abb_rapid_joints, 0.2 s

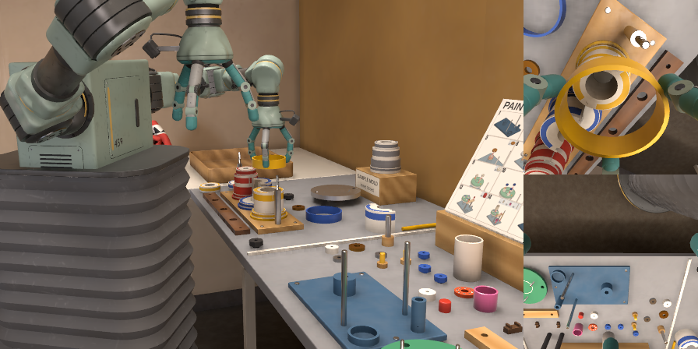R joints 117 41 -78 122 -103 130 130, 342 -170 370, 0 0 -100, 0 100 0, 142, tips 0 -82 147, 71 41 147, -71 41 147. L joints 92 85 -84 129 -125 118 -83, 324 409 186, 0 0 -100, 5 -100 0, 89, tips 0 54 147, 45 -25 146, -45 -26 147. Torso joints 383. Base. Camera 646 -1087 473, -22 95 -21, 98 22 -2
T_ROB_R: MoveAbsJ [117.2,41.4,-77.8,121.7,-102.7,129.8,129.9], vmax, fine, tool0;
T_ROB_R: g_MoveTo 142.1;
T_ROB_R: Set_thumb [0.0,-81.8,146.7];
T_ROB_R: Set_index [70.7,40.8,146.7];
T_ROB_R: Set_middle [-70.7,40.8,146.7];
T_ROB_L: MoveAbsJ [92.1,85.0,-84.2,128.6,-124.8,118.3,-83.2], vmax, fine, tool0;
T_ROB_L: g_MoveTo 88.9;
T_ROB_L: Set_thumb [0.0,53.7,146.5];
T_ROB_L: Set_index [44.6,-25.1,146.4];
T_ROB_L: Set_middle [-45.4,-26.3,146.6];
Set_torso [382.6];
Set_base [0.0,0.0,0.0];

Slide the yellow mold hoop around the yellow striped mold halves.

T_ROB_R: MoveAbsJ [117.2,41.4,-77.8,121.7,-102.8,129.8,129.8], vmax, fine, tool0;
T_ROB_R: Set_index [70.7,40.8,146.8];
T_ROB_L: MoveAbsJ [87.7,88.5,-86.7,128.0,-125.2,110.6,-81.6], vmax, fine, tool0;
T_ROB_L: g_MoveTo 74.2;
T_ROB_L: Set_thumb [0.0,41.5,145.8];
T_ROB_L: Set_index [26.8,-15.3,144.0];
T_ROB_L: Set_middle [-27.6,-17.9,144.6];
Set_base [0.0,-0.2,0.0];
